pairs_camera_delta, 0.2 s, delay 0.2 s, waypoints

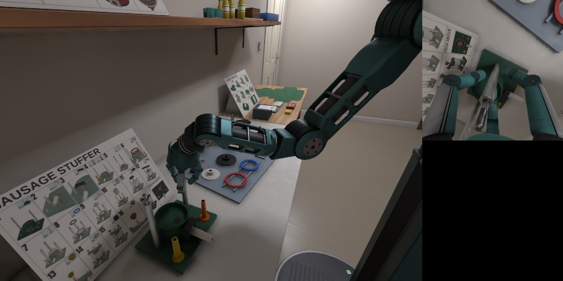R -89 135 653, -10 81 58, 83 39 -40, 32, tips 0 -24 152, 21 12 153, -21 12 152. Base. Camera 1414, -5 -88 -47

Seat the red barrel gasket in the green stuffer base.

position x=-1 y=-23 z=-12 rotation rx=-0.1 ry=+0.1 rz=-0.2 grip=+1 thumb thumb_x=+0 thumb_y=+0 thumb_z=+0 index index_x=+0 index_y=+0 index_z=+0 middle middle_x=+0 middle_y=+0 middle_z=+0 | base forward=+0 left=+0 turn_left=+0.0
